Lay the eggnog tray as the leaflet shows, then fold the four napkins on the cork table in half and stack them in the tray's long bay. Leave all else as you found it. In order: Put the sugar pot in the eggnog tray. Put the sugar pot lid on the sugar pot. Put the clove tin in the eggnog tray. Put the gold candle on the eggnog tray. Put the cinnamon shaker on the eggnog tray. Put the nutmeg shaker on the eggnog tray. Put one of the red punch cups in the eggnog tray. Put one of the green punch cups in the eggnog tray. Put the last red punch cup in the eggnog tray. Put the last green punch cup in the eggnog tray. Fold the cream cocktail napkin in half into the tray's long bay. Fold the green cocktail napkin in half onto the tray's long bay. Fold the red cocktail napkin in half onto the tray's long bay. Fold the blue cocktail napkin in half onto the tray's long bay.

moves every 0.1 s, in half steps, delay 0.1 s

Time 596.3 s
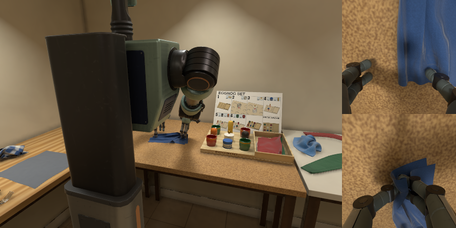C516 R519618546484599502462496408000t500495646i512507648m488509648e521553465 L478618563502600505470505405084t500551646i512449647m488450647e442560488

Lt500496500i500511500m500512500
L497498495t500494500i500511500m500512500
Lt500492500i500512500m500511500
L497496495t500492500i500506500m500505500
Lt500489500i500506500m500505500
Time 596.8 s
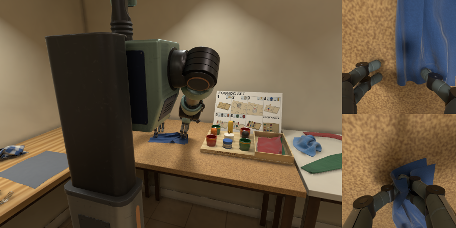C516 R519618546484599502462496408000t500495646i512507648m488509648e521553465 L477618563502600505470505405061t500543646i512464647m488466647e442561488

L499498496t500496500i500501500m500501500
L499498496t500495499i500507499m500507499
Lt500497500i500502500m500501500
L497496495t500495499i500504499m500503499
Lt500488498i500508498m500507499
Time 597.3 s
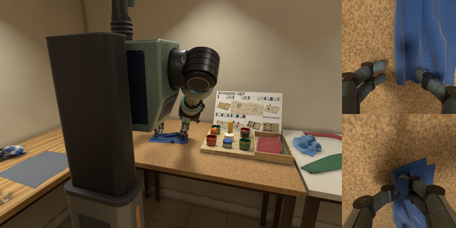C516 R519618546484599502462496408000t500495646i512507648m488509648e521553465 L477618562502600505470505405045t500534645i512472647m488473646e442562487

Lt500498500i500501500m500501500
L499498496t500500501i500498501m500497501
L497498495i500495501m500495501
L499500496
L499504498
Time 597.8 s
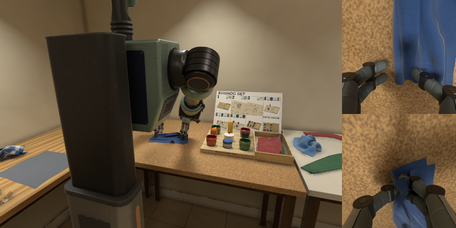C516 R519618546484599502462496408000t500495646i512507648m488509648e521553465 L477618562502600505470505405040t500530646i512472647m488472647e442562486

L499508498
L499508498
L500508498
L500506498
L499502498
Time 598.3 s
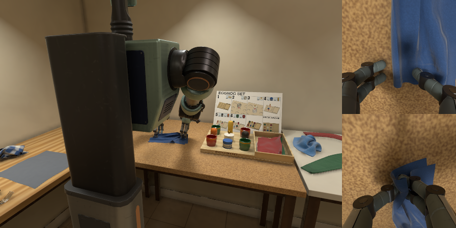C516 R519618546484599502462496408000t500495646i512507648m488509648e521553465 L477621562502600505470505405042t500530646i512471647m488471647e442562486

L499502496
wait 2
L500502500t500495500i500504500m500504500
L501502502i500505500m500505500
L501502504i500505500m500505500
L501502504t500494500i500505500m500505500
